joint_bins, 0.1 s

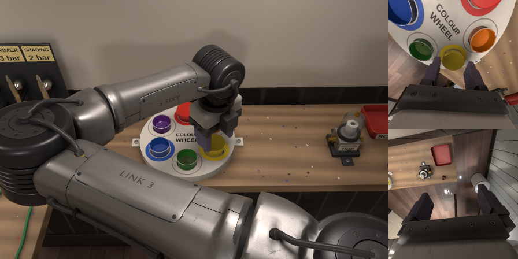R joints 111 37 -87 107 -69 100 -107, 459 -139 309, 0 0 -100, 0 -100 0, 94. L joints 91 67 -102 122 -96 80 -88, 424 324 64, 0 0 -100, 60 -80 0, 51. Torso joints 458. Base. Camera -66 379 637, 66 -2 -75, -4 -100 -1

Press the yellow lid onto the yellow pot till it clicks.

128 128 128 128 128 128 128 255 128 128 128 128 128 128 128 89 128 128 128 128
